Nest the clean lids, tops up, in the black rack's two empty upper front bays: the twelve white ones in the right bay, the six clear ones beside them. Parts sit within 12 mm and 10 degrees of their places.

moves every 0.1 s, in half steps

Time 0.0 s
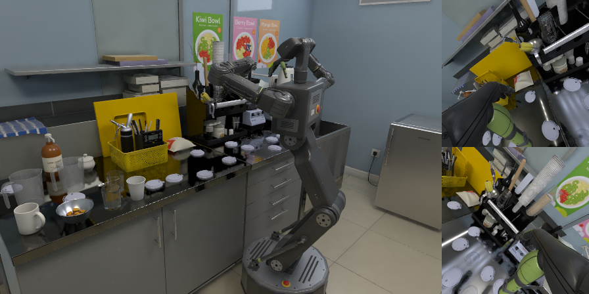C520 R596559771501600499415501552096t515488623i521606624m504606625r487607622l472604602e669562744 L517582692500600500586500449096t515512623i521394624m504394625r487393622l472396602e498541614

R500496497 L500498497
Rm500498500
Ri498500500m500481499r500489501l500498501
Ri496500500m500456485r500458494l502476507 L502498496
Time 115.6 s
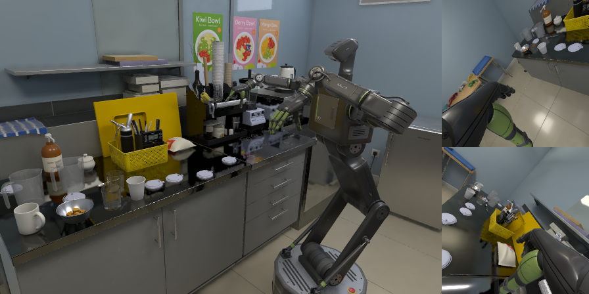C520 R521598728465594496412466466065t515492624i515601625m506543574r490540566l479539559e634570736 L563582523501600500596500529096t515512623i521394624m504394625r487393622l472396602e637556476

hold
hold
hold
hold
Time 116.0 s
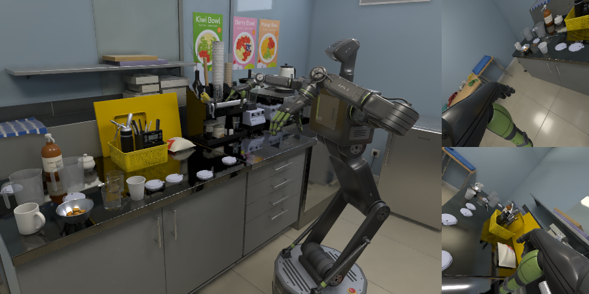C520 R522597726465593496412466466065t515492624i515601625m506543574r490540566l479539559e634569735 L564582521500600500596499529096t515512623i521394624m504394625r487393622l472396602e637556475

hold
R496506487501498499500t500497499i500504499
R490516469503494497500t500496499i500505499
R479530443504490496500
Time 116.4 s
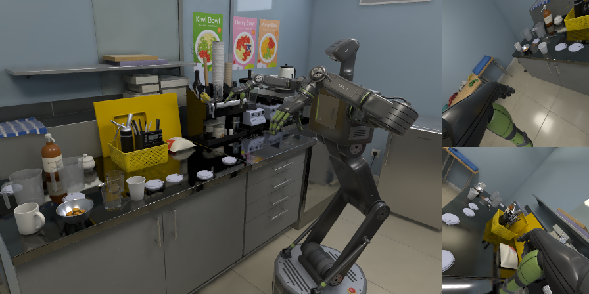C520 R520600722466594496413467463070t515489623i515604624m506543574r490540566l479539559e632569736 L564582522500600500596500529096t515512623i521394624m504394625r487393622l472396602e637556475

R468542423504488496500
R463550414504486493500
R463552411506486492500
R463552411507486493500
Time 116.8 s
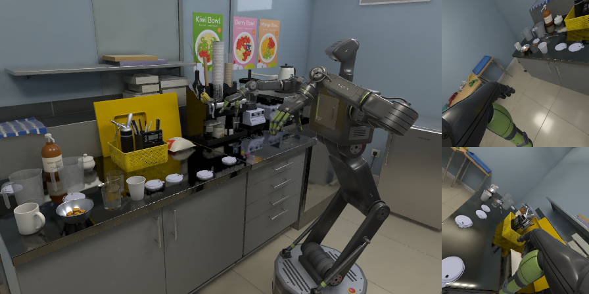C520 R512612704472596497416474453071t515488623i515604624m506543574r490540566l479539559e621568736 L563582522500600500596499529096t515512623i521394624m504394625r487393622l472396602e637556475

R464552410506484495500
R466552411504484493500
R464550413504486493500
R463550411506486495500
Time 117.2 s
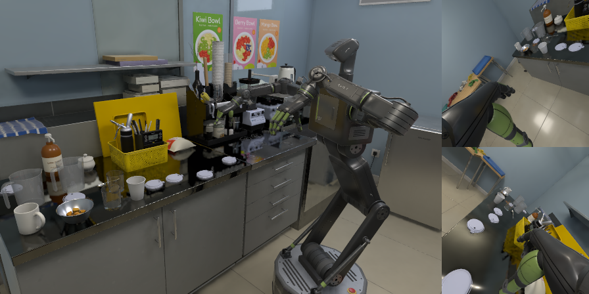C520 R504624685477597498420480443071t515488623i515604624m506543574r490540566l479539559e604570733 L563582522501600500596499529096t515512623i521394624m504394625r487393622l472396602e637556475

R464552413506486495500
R466552411507486493500
R466552411507486493500
R464550410504484493500e417522450
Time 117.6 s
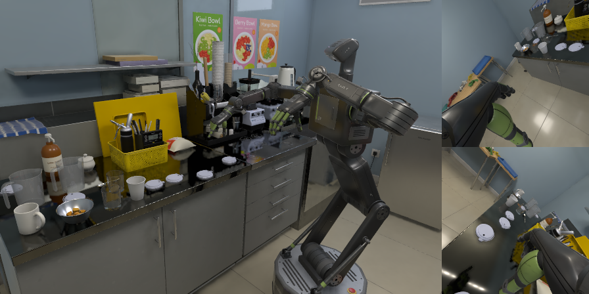C520 R496636665483599500426487433071t515488623i515604624m506543574r490540566l479539559e585575725 L563582522501600500596499529096t515512623i521394624m504394625r487393622l472396602e637556475

R464550413504484493500
R464550413506486495500
R466554411506486495500
R463552411506486495500
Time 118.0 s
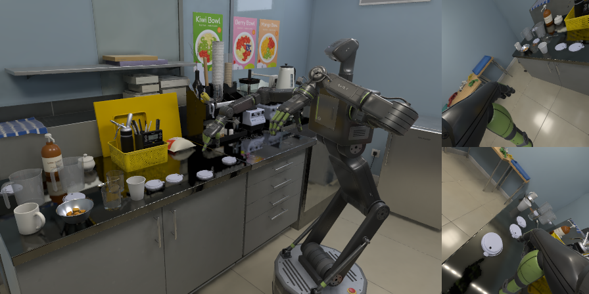C520 R488648646488599502434494425071t515488623i515604624m506543574r490540566l479539559e568581712 L563582521501600500596499529096t515512623i521394624m504394625r487393622l472396602e637556475

R464552413506486495500
R468556420506486495500
R472558433504486496500
R484552457503492497500e474528437
